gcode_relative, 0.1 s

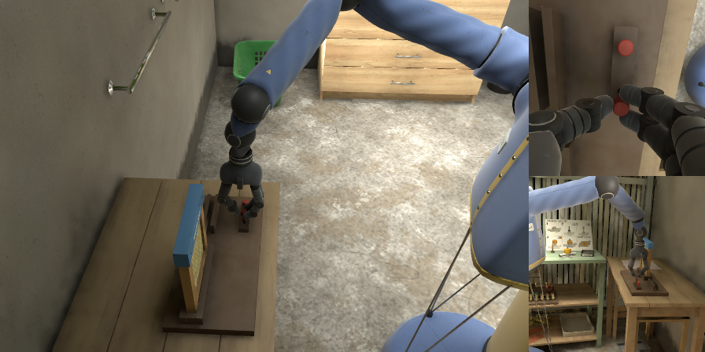R 769 120 93, 1 1 -100, -96 -29 -1, 5, tips 0 -15 176, 15 12 178, -15 14 178. Base. Camera 417 983 1023, 24 -72 -65, -95 -32 0

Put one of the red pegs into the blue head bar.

G91 G1 X-1.1 Y4.1 Z9.7 A1.4 B-2.8 C4.1 S0.0
